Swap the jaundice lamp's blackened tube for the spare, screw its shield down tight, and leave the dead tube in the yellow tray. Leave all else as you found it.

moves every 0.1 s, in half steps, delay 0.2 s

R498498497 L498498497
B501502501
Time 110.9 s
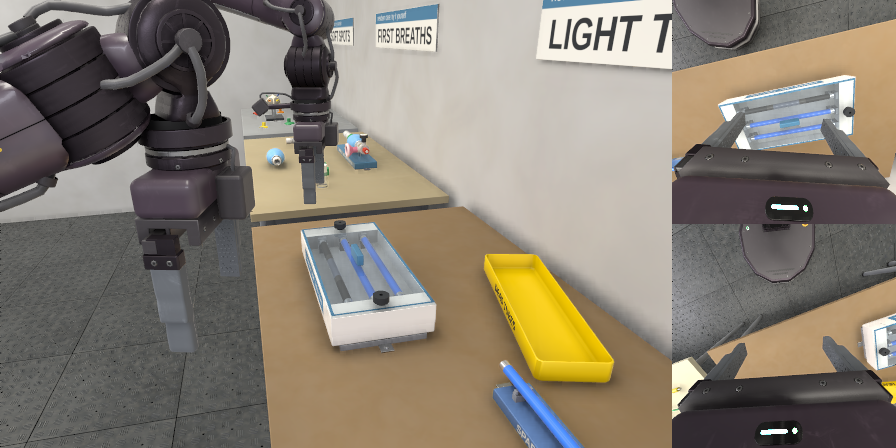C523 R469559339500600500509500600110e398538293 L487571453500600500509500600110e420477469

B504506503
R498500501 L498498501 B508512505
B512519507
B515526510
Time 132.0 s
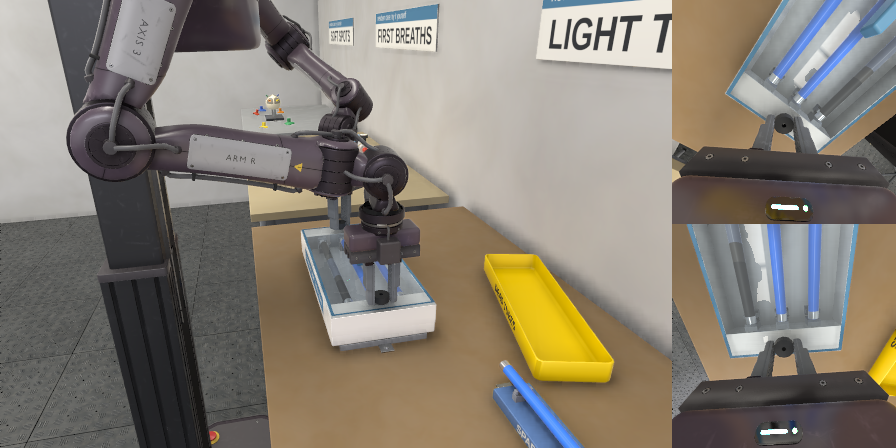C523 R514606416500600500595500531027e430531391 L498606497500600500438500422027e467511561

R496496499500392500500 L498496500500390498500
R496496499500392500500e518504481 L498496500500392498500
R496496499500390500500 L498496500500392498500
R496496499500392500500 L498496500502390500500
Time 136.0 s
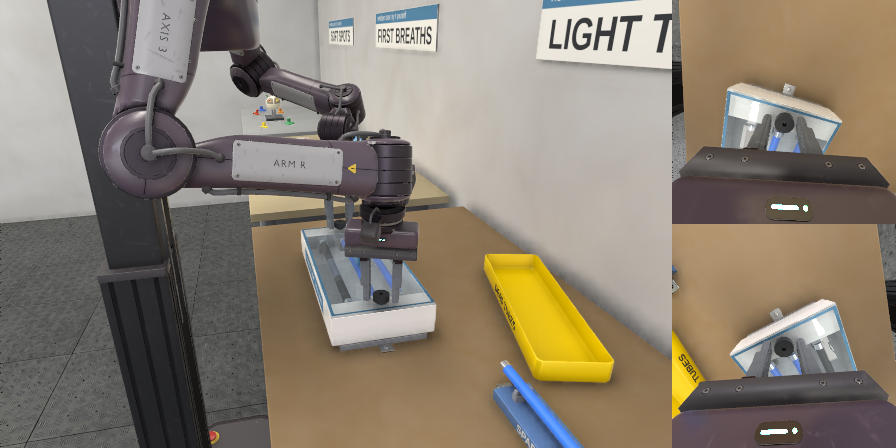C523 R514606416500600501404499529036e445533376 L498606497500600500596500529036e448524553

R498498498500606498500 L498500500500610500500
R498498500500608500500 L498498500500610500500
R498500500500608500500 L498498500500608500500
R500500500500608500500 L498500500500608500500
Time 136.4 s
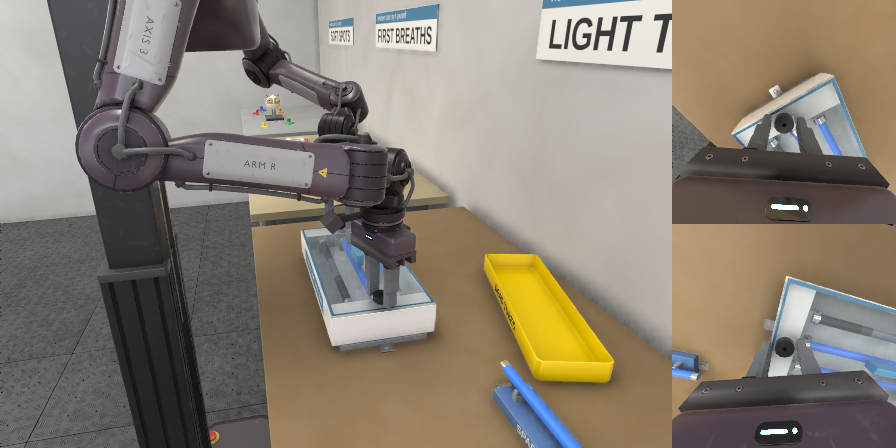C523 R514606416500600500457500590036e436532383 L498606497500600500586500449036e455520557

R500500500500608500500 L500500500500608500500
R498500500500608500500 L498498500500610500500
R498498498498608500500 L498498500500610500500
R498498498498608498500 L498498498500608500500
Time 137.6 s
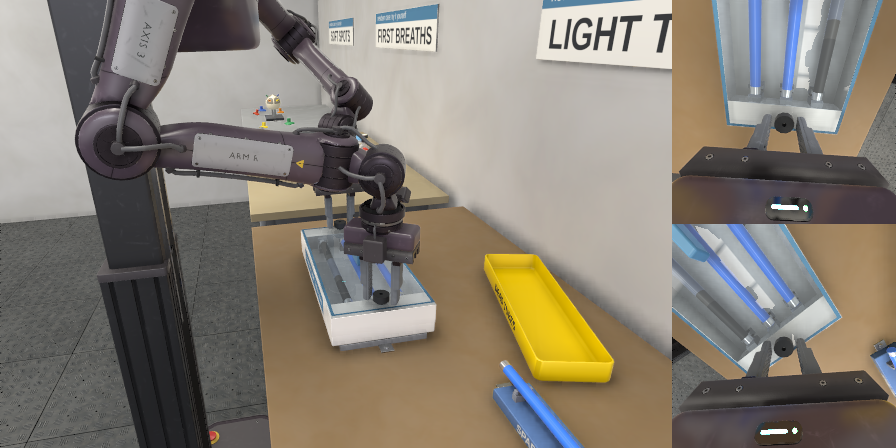C523 R515606416500600501588500453036e430532396 L498606497500600500401500490036e473506561

R498500500500562500500 L498498500500562500500
L498500500500520500500
hold
R499500496500498500464 L498498500500500500464
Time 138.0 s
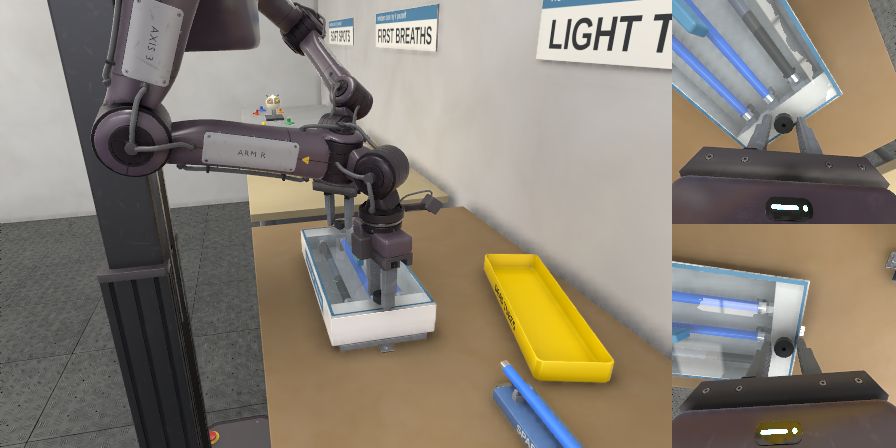C523 R514606416500600501538501407036e431532402 L499606497501600500417500556036e478502561

L498498500
hold
R498498500
hold
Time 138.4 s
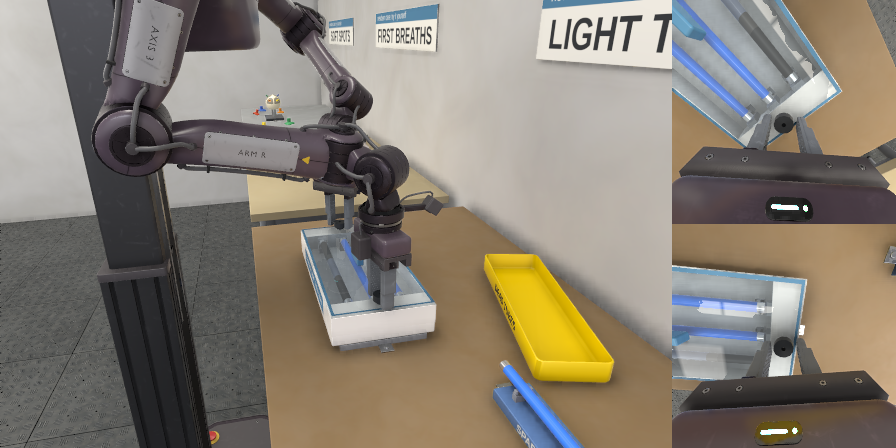C523 R514606416500600501537501407036e431532402 L498606497500600500418501557036e478502561

hold
R498498500498494500500 L498500500502492500500
R498498498498454500500 L498498500502454500500
R498498498500412500500 L498498500500412500500
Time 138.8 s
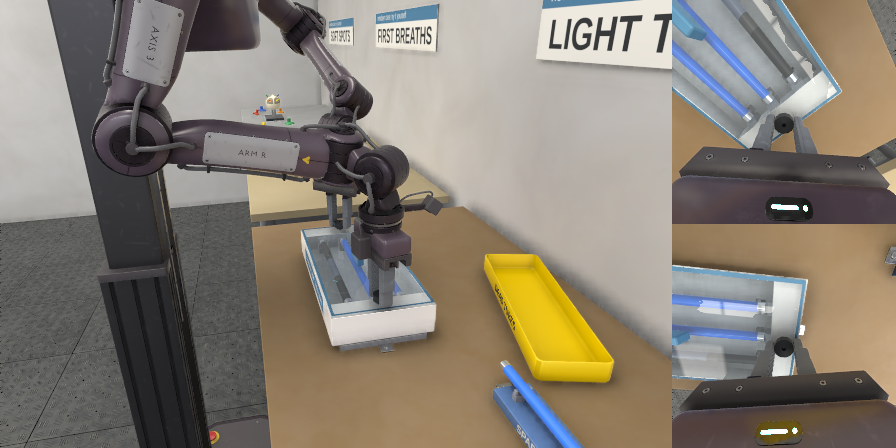C523 R514606416500600501538501407026e431532402 L498606497500600500418501557027e478502561

R498498500500394500500 L498498500500394500500
R498498500500390500500 L498498498500392500500
R498498500500390500500 L498498498500390500500
R498498500500392498500 L498498498500390500500
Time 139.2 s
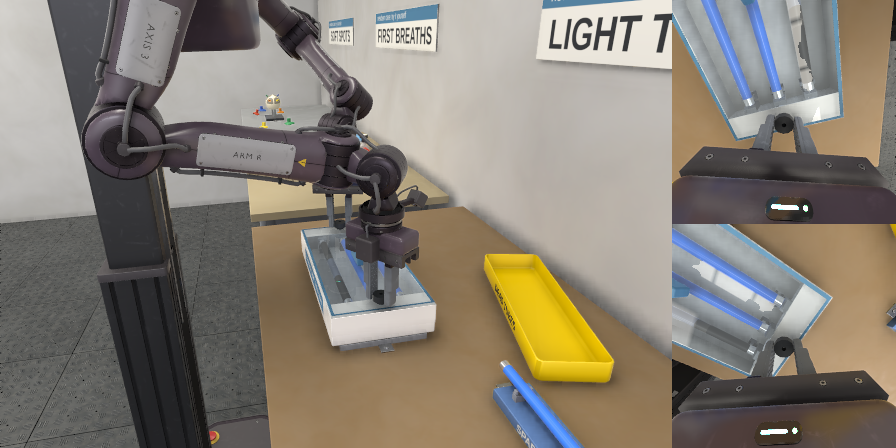C523 R514606416500600500581500441026e431532396 L498606497500600500400500505027e474505561

R498498500500392498500 L498498498500392500500
R498496500500392498500 L498498498500392500500
R498496500500392498500 L498498500500390500500
R498496500500392498500 L498496500498390500500
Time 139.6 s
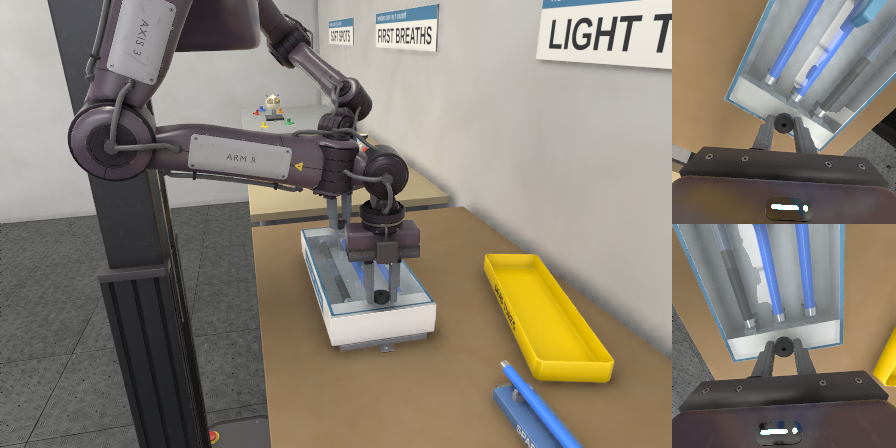C523 R514606416500600500598500520026e430531391 L498606497500600500429500429027e468510561

R498496500500392498500 L498496500500390500500
R496496499500392498500e516502481 L500496500500390500500
R496496499500390498500 L500496500500390498500
R496496499500390500500 L500496500500392498500
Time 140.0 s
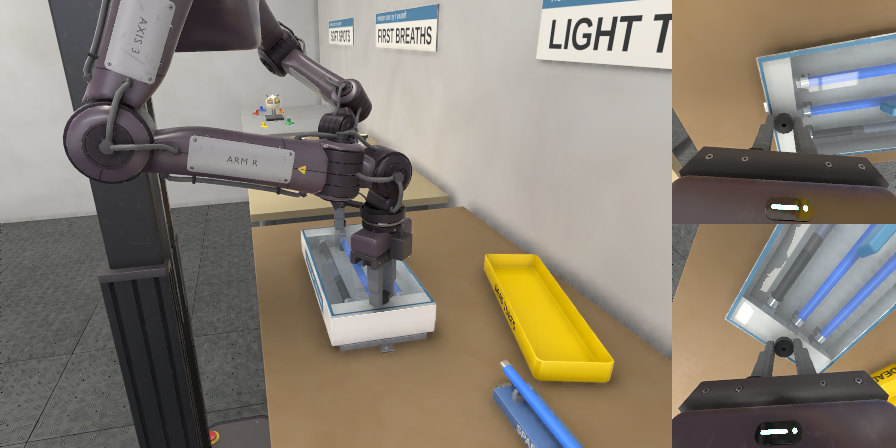C523 R515606416500600500551500586026e431531388 L498606497500600500506500400027e462514560

R496496499500392500500 L500496500500392498500
R496496499500392500500 L498496500500390498500
R496496499500392500500 L498496500500390498500
R496494497500392500500 L498496500500392498500
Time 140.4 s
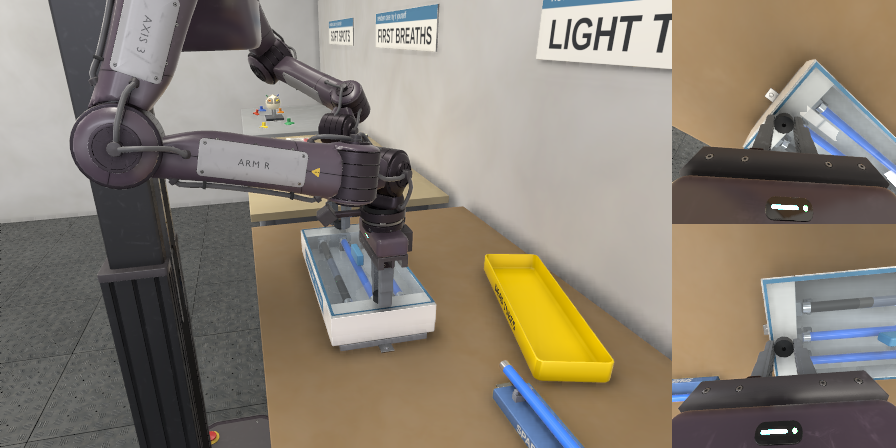C523 R515606416500600500470500595026e435532383 L498606497500600500578500437027e456519557

R496494497500392498500 L498496500500392498500
R498494498500390498500 L498494500500390498500
R498494498500390500500 L498494500502390498500
R498494498498392498500 L498494500502392500500
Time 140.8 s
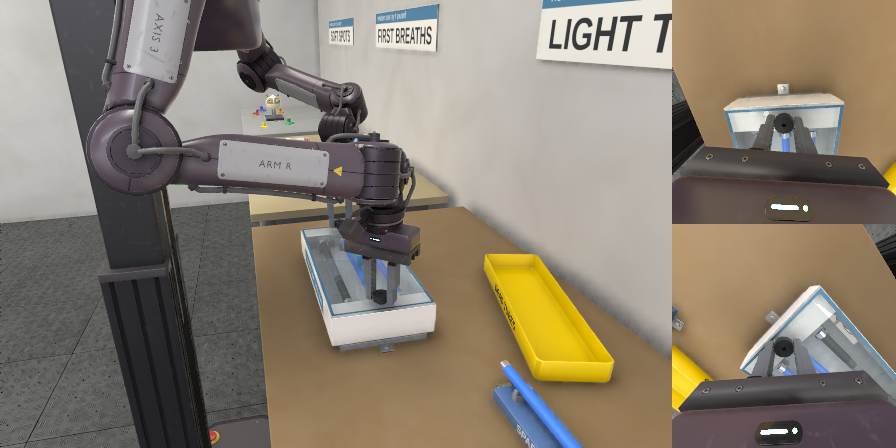C523 R514606416500600501405500531026e445533374 L498606497500600500597500526027e448524553

R498494498498392498500 L498494500500392498500e463526462
R500492498500392498500 L498494500500390498500
R500492498500392498500 L498494500500390500500
R500492500498392498500 L498494500500392498500
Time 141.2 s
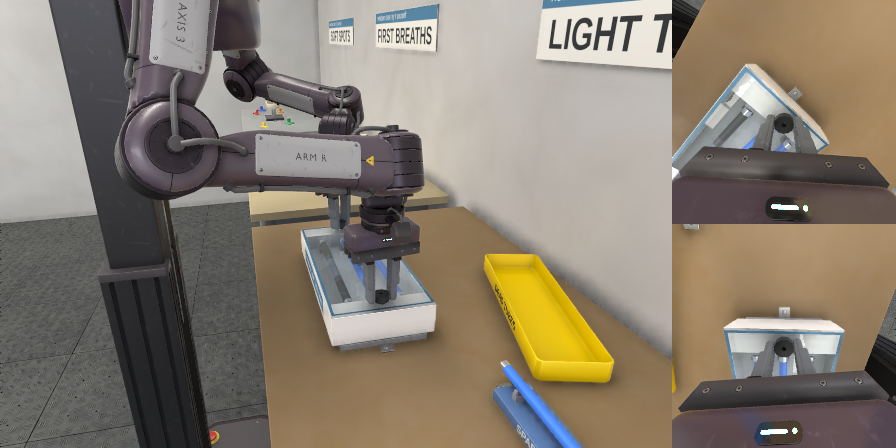C523 R514606416500600500409500460026e455530365 L498606497500600500554500584027e441528547

R500494500500392498500 L498494498500392498500
R500500500500400500500e544478476 L496498497500400500500
R500500500500438500500 L498500500500438502500
L498500500500480500500
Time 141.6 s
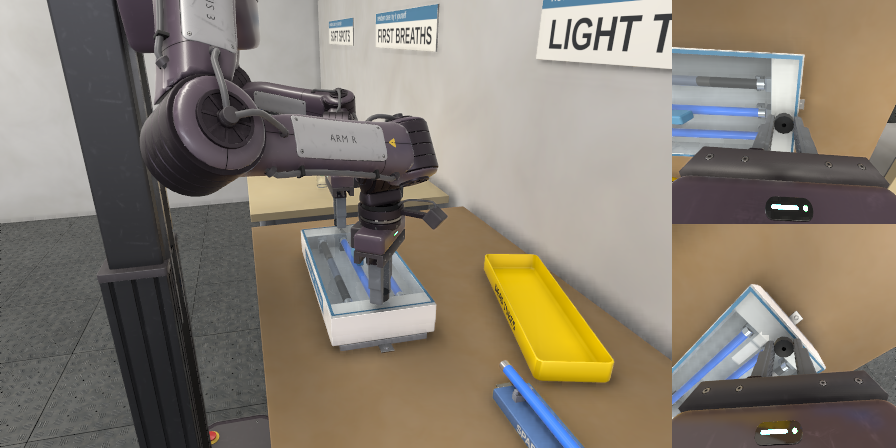C523 R514605416500600500468500405026e468525356 L499605497501600500474500597027e432533537

hold
R500498502500500498500 L496500499500500500500
hold
R500498500
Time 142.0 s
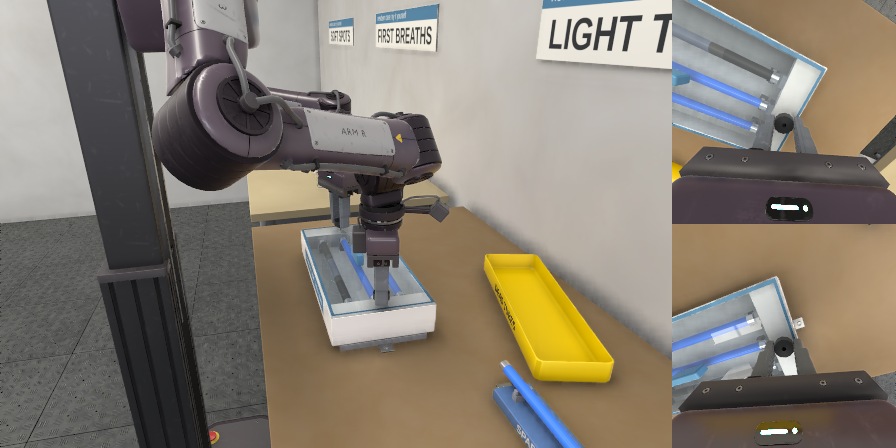C523 R514605416500600500496500400026e471523354 L499605497500600501448500586027e428534532

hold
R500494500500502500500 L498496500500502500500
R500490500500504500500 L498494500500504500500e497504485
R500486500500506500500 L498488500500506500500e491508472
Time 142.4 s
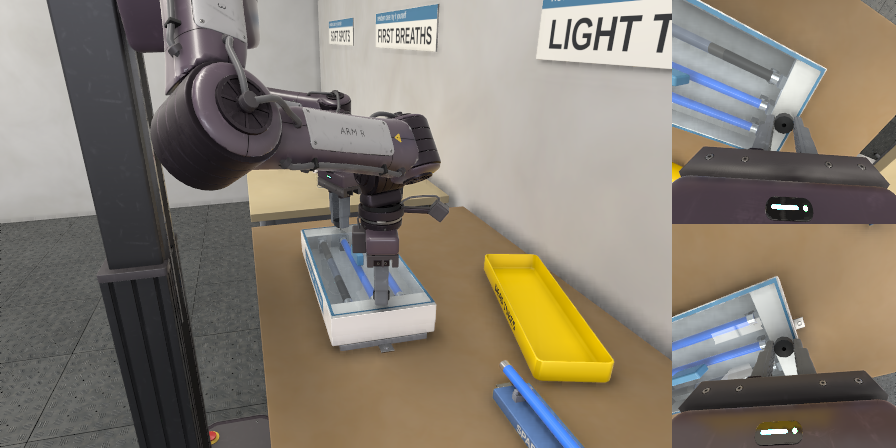C523 R514605416500600500496500400026e471523354 L498605497500600501448500586027e429534532

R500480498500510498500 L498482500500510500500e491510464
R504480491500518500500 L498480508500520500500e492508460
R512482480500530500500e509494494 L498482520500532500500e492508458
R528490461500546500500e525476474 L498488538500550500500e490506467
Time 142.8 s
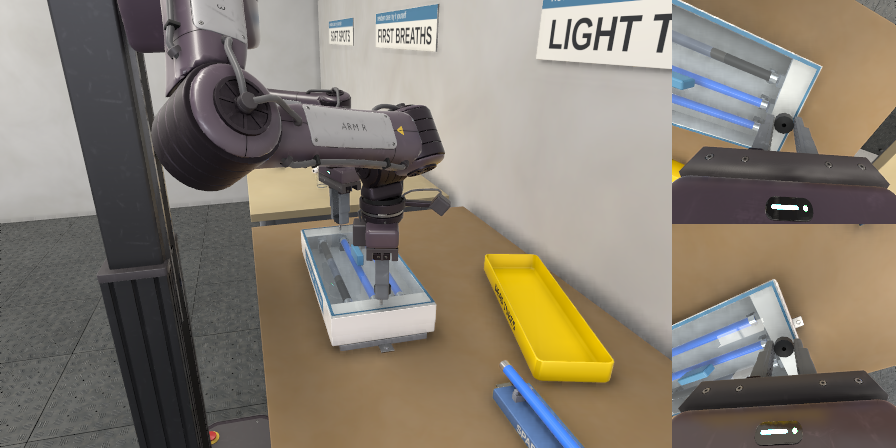C523 R515602416500600501489501401027e471523354 L498602497500600500454500589028e427535527

R544498442500560500500e527468469 L499496557500570500500e488502479
R552510431500572500500 L500502571500586500500e491496506
R553522429500580500500 L499510577500596500500e497490544
R542540443500582500500 L498522571502600500500e502478592
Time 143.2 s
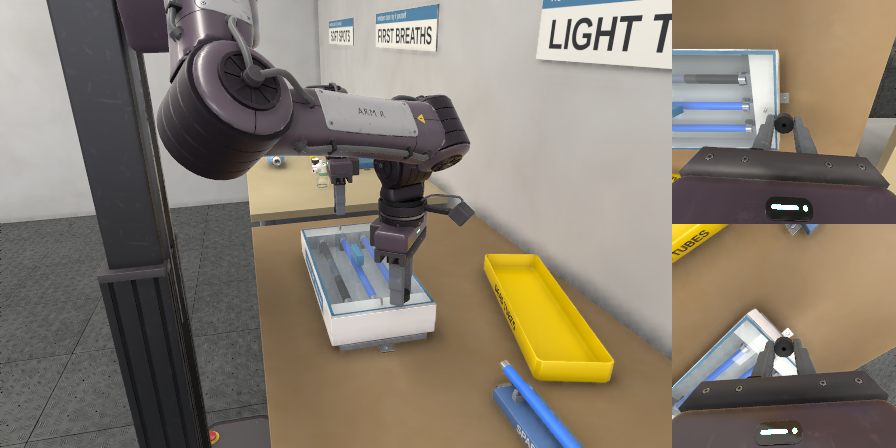C523 R524601403500600500445500416026e474518349 L499600509500600500506500600027e424536521

R528558463500580500500 L497534558500602500500e507464618
R512572482500572500500 L498550538500600500500
R503574495498558500500 L498564520500596498500
R498558498498538498500 L498566508498584498500
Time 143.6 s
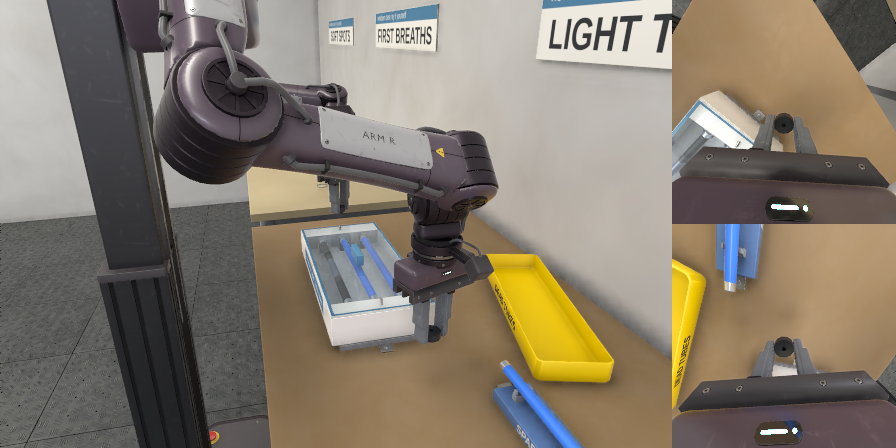C523 R531612394500600501410500456026e472520351 L499606521499600500567500574027e424531537

R498536500500520498500 L498560502498566500500
R498520500500508500500 L498544500500544500500
R498510502500502500500 L498528498500524498500
L498514500
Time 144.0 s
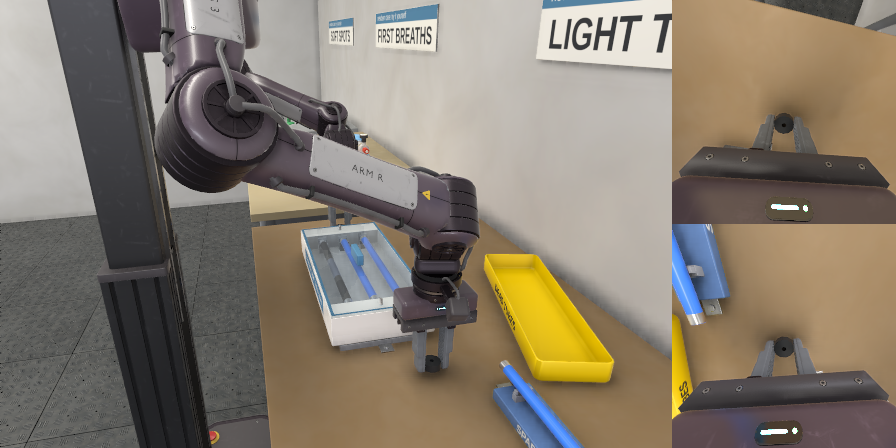C523 R531623394500600500402500481026e470524356 L499621523499600500597501526027e430525551

L496506499500502500500
L498502500
R498500500
hold
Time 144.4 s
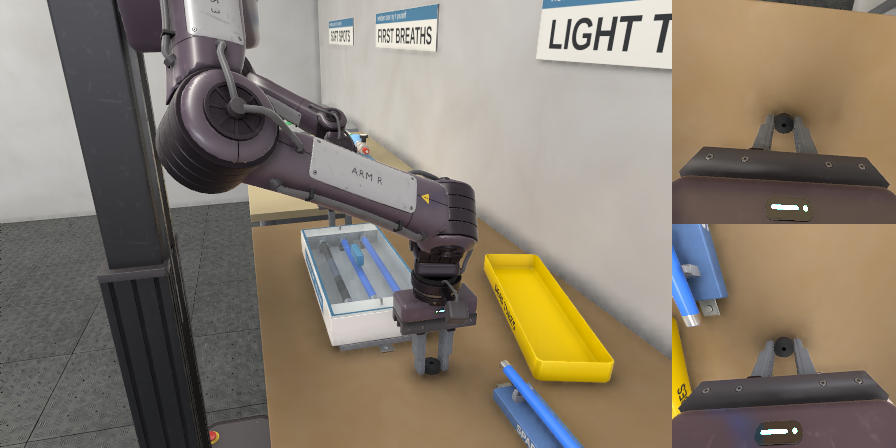C523 R531624394500600500402500481026e470524356 L499624523500600500598500519027e432524552

hold
R498500500500500500513 L498502498500500500513
hold
hold
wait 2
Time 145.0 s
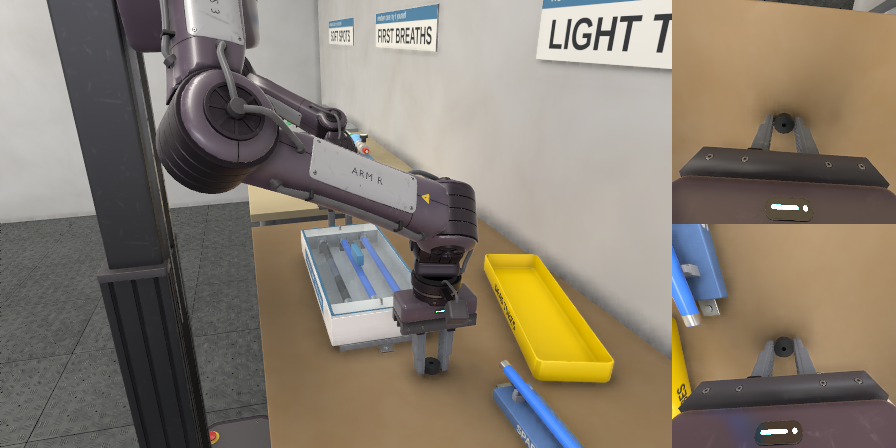C523 R531624394500600500402500481029e470524356 L498624523500600500598500519037e432525552

hold
R498492500 L498492502
R498480500 L498482502
R500460500 L498464500
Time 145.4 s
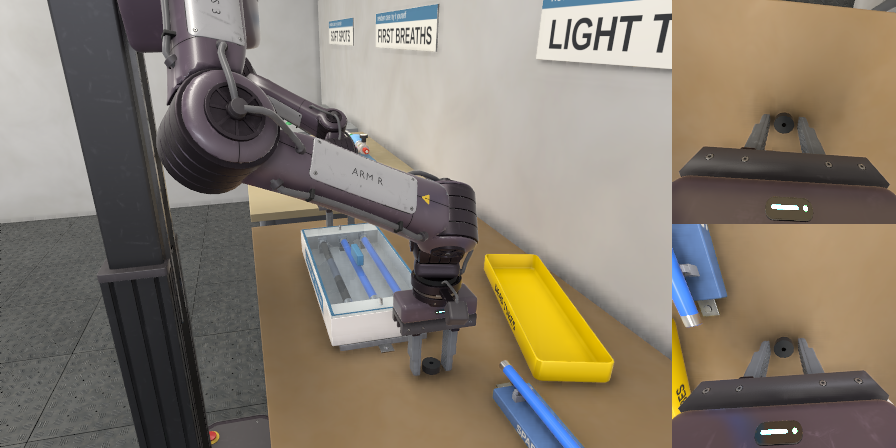C523 R531624394500600500402500481039e470524356 L499624522500600500598500519040e432525552

R498436500 L498442500
R496418499 L499424496
R498410500 L500414490
R500420500500500500500e520484482 L501422476500500500500e522502502
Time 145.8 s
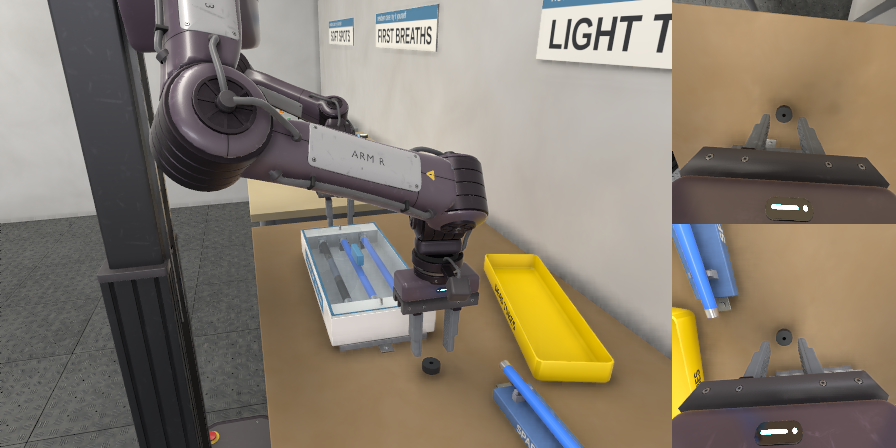C523 R531613394500600500402500481039e469523354 L499614522500600500598500519040e431524553

R500442500e527476475 L505440454e546502505
R498468500e524480482 L508462430e568502505
R498486498 L510482410e589498503
L510494400e601494496
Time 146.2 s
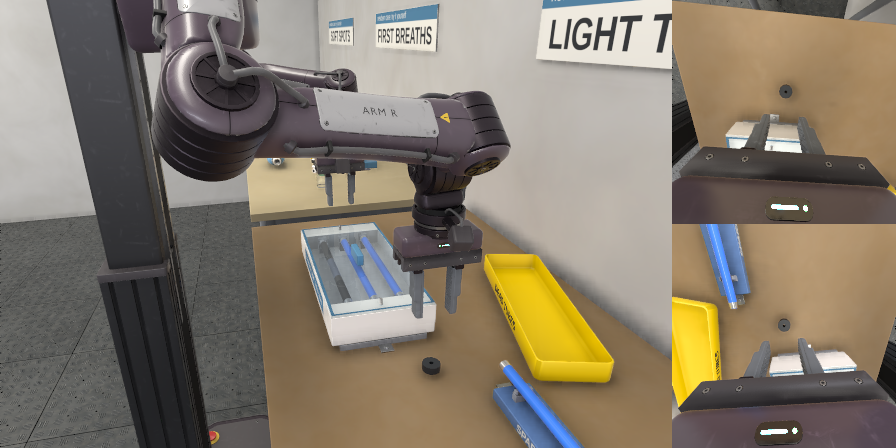C523 R531598394501600500402501481039e472519350 L500599515501600500598499519040e435524554

L508498396e608494481
L508498396e607494466
L508498398e603492453
L508498396e596492439
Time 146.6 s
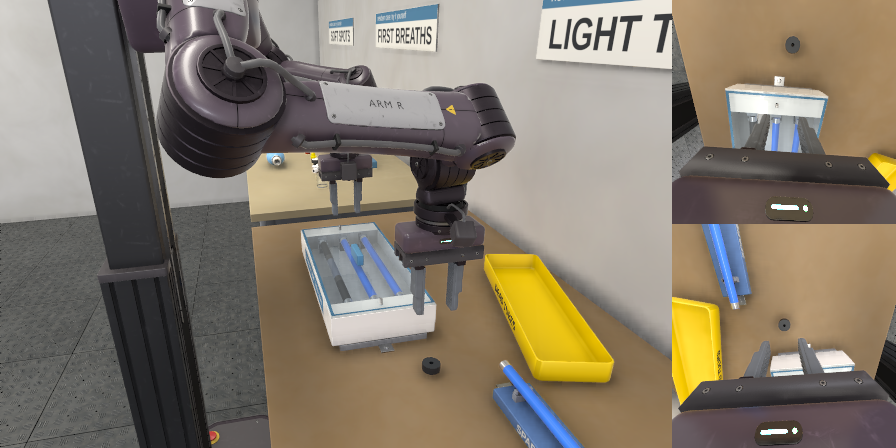C523 R531597394500600500402500481039e473518348 L502597492500600501598499519040e456523553

L508500396e591490430
L507498402e583484429
R498498502 L507498416e570478434
L505498436e551480447
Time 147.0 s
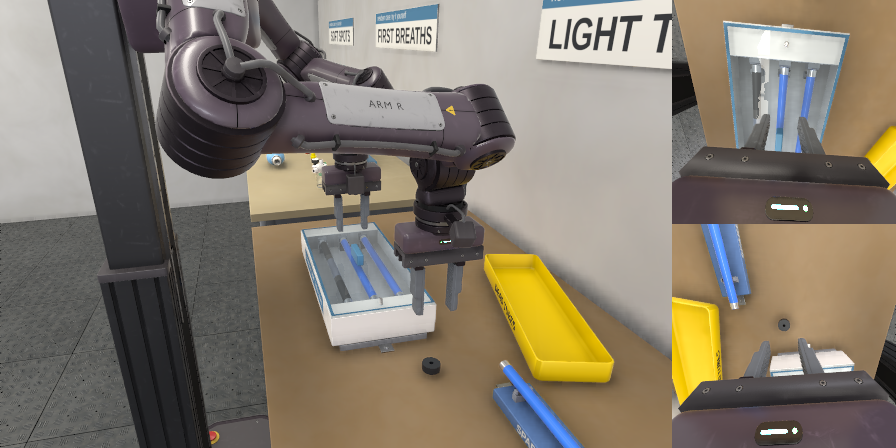C523 R531597394500600500402500481039e473518348 L505597469500600501598500519040e477521540

L502498460e532486463
R497498504 L500498480e516492481
hold
hold
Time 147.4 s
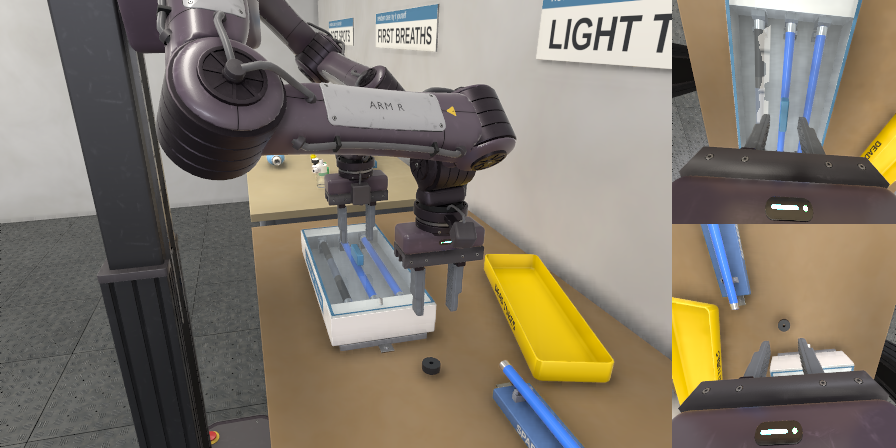C523 R531597393500600500402500481039e473518348 L506597456500600501598500519040e489517528

hold
hold
hold
hold
R496498501 L497498504
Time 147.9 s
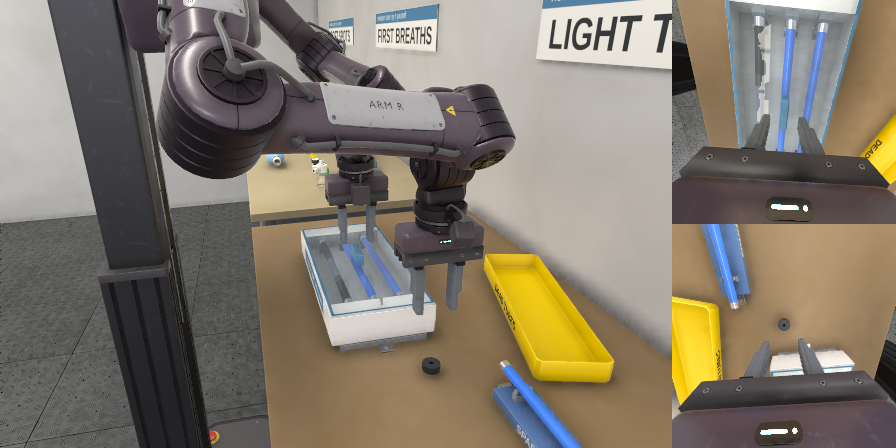C523 R531597394500600500402500481039e473518349 L506597456500600500598500519040e489517527

hold
hold
hold
L498504502
L498510502e509492498
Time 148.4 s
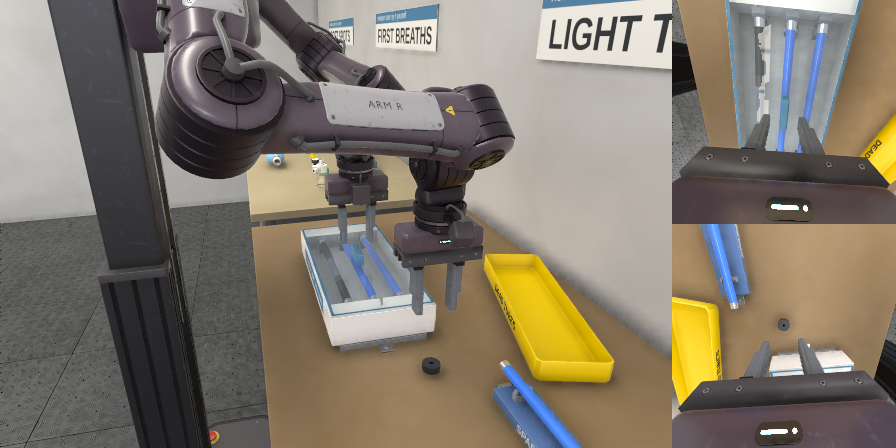C523 R531597394500600500402500481039e473518348 L506597456500600500598500519040e489517527

L498520502e515486499
L500526502e509494498
L498530502
L498528502
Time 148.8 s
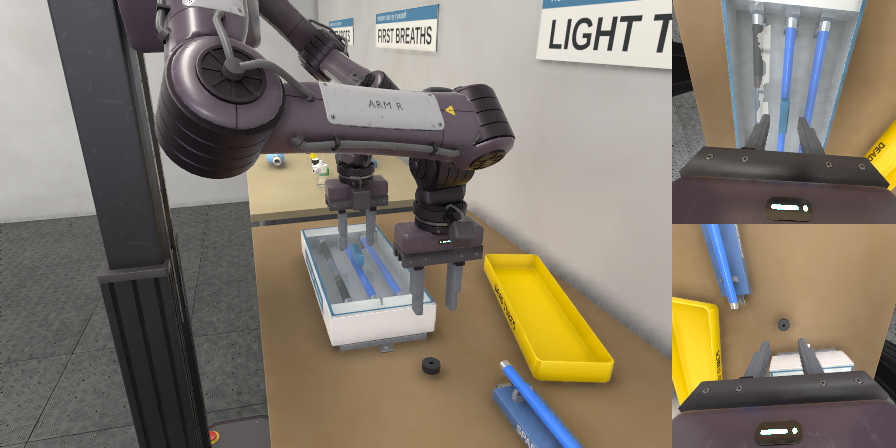C523 R531597394500600500402500481039e473518348 L506601456500600500598500519040e491515527

L498520502
L496512501
hold
L498500502
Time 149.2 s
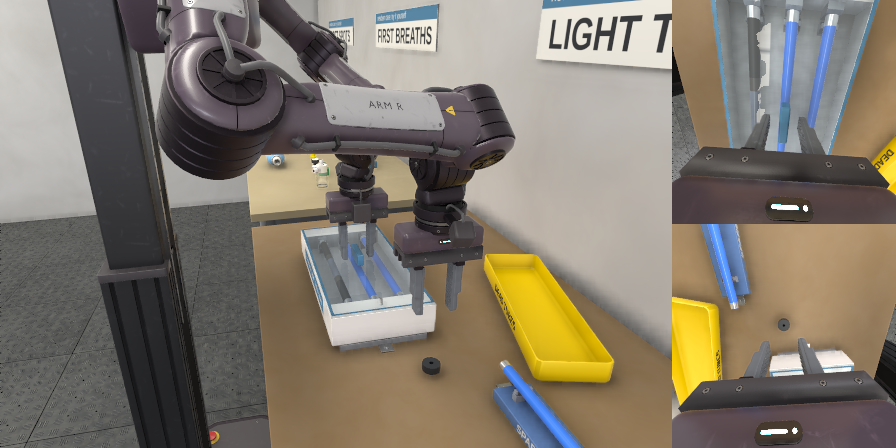C523 R531597394500600500402500481039e473518348 L506606456500600500598500519040e490516527

L500500502500500500460
hold
L498498502
hold
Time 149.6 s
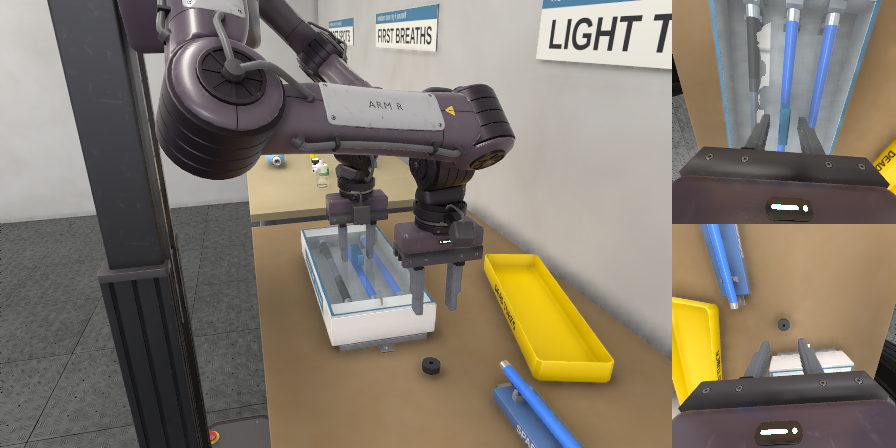C523 R531597394500600500402500481039e473518348 L506607457500600500598500519040e490517527

hold
hold
hold
hold
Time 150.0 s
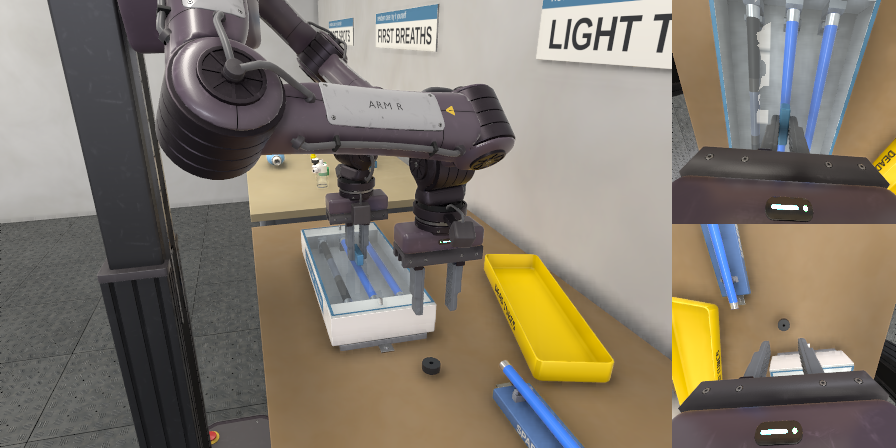C523 R531597394500600500402500481039e473518348 L506607457500600500598500519013e490517527

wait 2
L498496502
L498494502
L498488500
L498482502
L501480504
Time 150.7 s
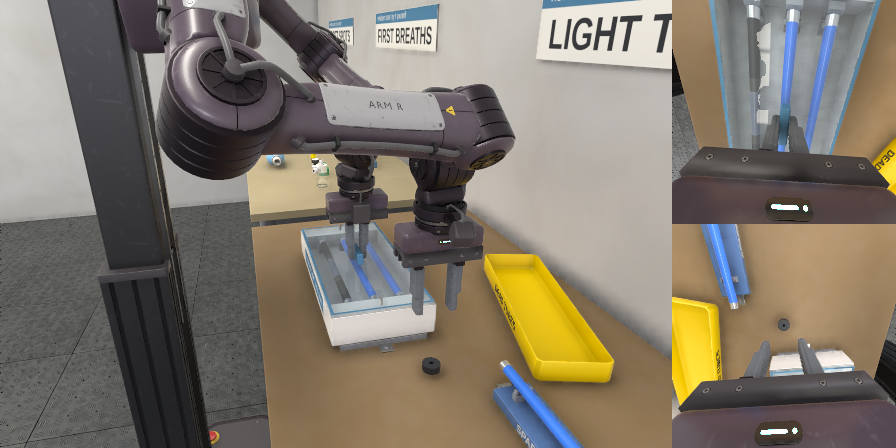C523 R531597394500600500402500481039e473518348 L506606457500600500598500519012e490517527

L504480511
L515482525
R497498504500500500489 L530486545
R491498513 L544492566
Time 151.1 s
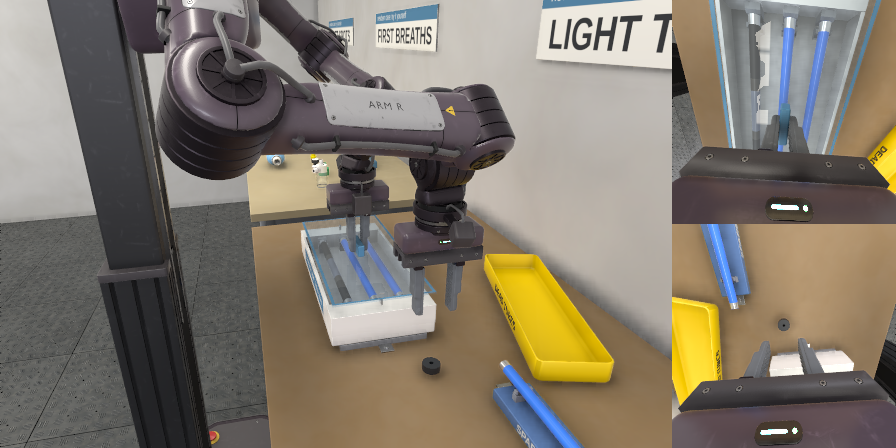C523 R531597394500600500402500481039e473518348 L507602458500600500598500519012e491516528

R485500524e508498500 L553496580
R473500544e517492497 L560498587
R461498562e524494503 L562498590
R452498578e533500511 L564498590
